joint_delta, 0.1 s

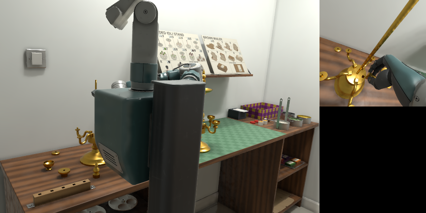R joints 114 51 -119 116 58 -63 94, 567 -156 171, 7 12 -99, 96 -28 3, 7, tips 15 35 124, 23 58 124, 5 56 125, -10 43 56, -22 42 51. Torso joints 679. Base. Camera -524 414 534, 75 -63 -21, -63 -77 5

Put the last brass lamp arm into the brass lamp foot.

R489493506496494510509493t500517494i499493497m500490495r500499500l500500500 B500500500
